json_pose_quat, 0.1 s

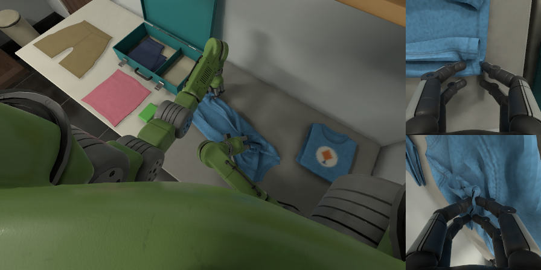R 339 -118 819, 48 -51 -71, -17 74 -65, 0, tips 18 -6 148, 18 9 147, -18 4 147, -18 -11 148. L 586 61 803, 1 0 -100, 60 80 0, 25, tips 18 21 146, 18 -20 146, -18 -20 146, -18 20 146. Base. Camera 87 10 1512, 34 7 -94, 20 -98 0
{"right": {"position": [0.339, -0.118, 0.819], "rotation": [0.207, -0.165, 0.911, -0.317], "gripper": 0.000, "thumb": [0.018, -0.006, 0.148], "index": [0.018, 0.009, 0.147], "middle": [-0.018, 0.004, 0.147], "ring": [-0.018, -0.011, 0.148]}, "left": {"position": [0.586, 0.061, 0.803], "rotation": [0.004, 0.315, 0.949, -0.001], "gripper": 0.025, "thumb": [0.018, 0.021, 0.146], "index": [0.018, -0.020, 0.146], "middle": [-0.018, -0.020, 0.146], "ring": [-0.018, 0.020, 0.146]}, "base": [0.000, 0.000, 0.000]}

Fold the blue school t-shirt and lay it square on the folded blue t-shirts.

{"right": {"position": [0.338, -0.117, 0.822], "rotation": [0.207, -0.165, 0.910, -0.318], "gripper": 0.013, "thumb": [0.018, -0.022, 0.146], "index": [0.018, 0.022, 0.146], "middle": [-0.018, 0.021, 0.146], "ring": [-0.018, -0.021, 0.146]}, "left": {"position": [0.586, 0.061, 0.811], "rotation": [0.003, 0.315, 0.949, -0.001], "gripper": 0.040, "thumb": [0.018, 0.028, 0.147], "index": [0.018, -0.028, 0.146], "middle": [-0.018, -0.028, 0.147], "ring": [-0.018, 0.028, 0.146]}}
